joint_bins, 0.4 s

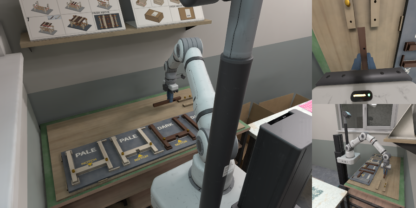R joints 21 53 74 0 53 -109, 677 -234 64, 1 0 -100, -100 4 -1, 17. Torso joints 498. Base. Camera -311 446 751, 74 -43 -51, -51 -86 -1

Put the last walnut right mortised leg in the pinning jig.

143 112 161 128 111 172 0 128 128 128 128
